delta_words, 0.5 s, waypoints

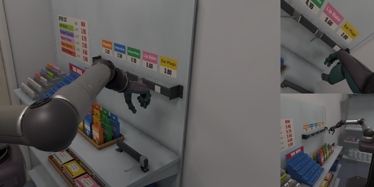R 1 415 892, 19 97 15, 75 -24 61, 29, tips 15 24 125, 24 69 126, 7 69 126, -10 41 65, -22 39 59. Base. Camera 642, 0 37 93, 100 -1 0

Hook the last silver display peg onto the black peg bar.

R right 21 down 146 near 75 tipaway 0 open 1t500500500i500500500m500500500r500500500l500500500 B500500500
